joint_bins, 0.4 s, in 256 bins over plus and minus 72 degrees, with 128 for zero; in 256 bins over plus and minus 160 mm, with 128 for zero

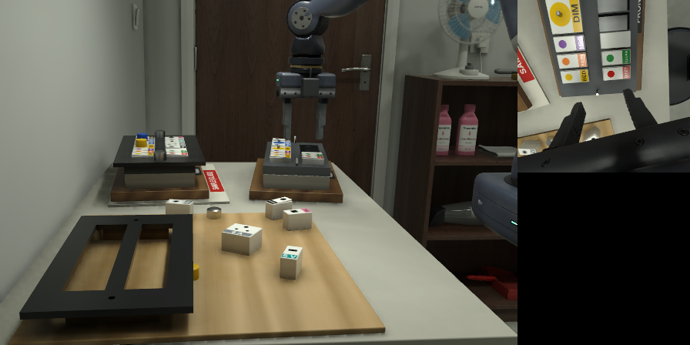R joints 30 37 86 0 57 56, 459 -229 137, 0 0 -100, -100 -6 0, 56. Torso joints 504. Base. Camera 664 823 308, -11 -97 -23, -99 10 2

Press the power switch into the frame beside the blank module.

105 131 127 128 126 123 129 128 128 128 128
